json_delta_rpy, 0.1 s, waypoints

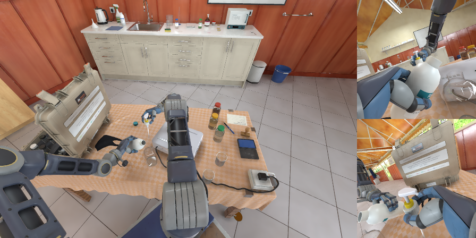R 711 -286 183, -56 77 -32, 81 59 0, 30, tips 13 18 104, 20 61 105, 5 61 105, -9 36 47. L 631 -158 139, -2 -69 -73, -73 51 -46, 52, tips 12 -10 104, 17 -75 107, 3 -73 105, -11 -74 102. Camera 125 -52 829, 54 -44 -72, -63 -77 0

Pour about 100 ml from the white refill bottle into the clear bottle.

{"right": {"position": {"x": -0.2, "y": 0.5, "z": 0.2}, "rotation": {"roll": 0.0, "pitch": 0.0, "yaw": 0.4}, "grip": 0.19, "thumb": {"thumb_x": 0.2, "thumb_y": 7.7, "thumb_z": -1.3}, "index": {"index_x": -0.5, "index_y": -3.8, "index_z": -0.5}, "middle": {"middle_x": -0.4, "middle_y": -4.2, "middle_z": -0.7}, "ring": {"ring_x": 1.0, "ring_y": -1.4, "ring_z": 0.7}}, "left": {"position": {"x": -0.1, "y": 0.3, "z": 0.7}, "rotation": {"roll": -0.3, "pitch": 0.6, "yaw": 0.0}, "grip": 0.46, "thumb": {"thumb_x": 3.5, "thumb_y": -49.1, "thumb_z": -20.9}, "index": {"index_x": -0.7, "index_y": 22.0, "index_z": -0.8}, "middle": {"middle_x": 0.5, "middle_y": 19.4, "middle_z": -4.1}, "ring": {"ring_x": 0.6, "ring_y": 10.3, "ring_z": -0.8}}}
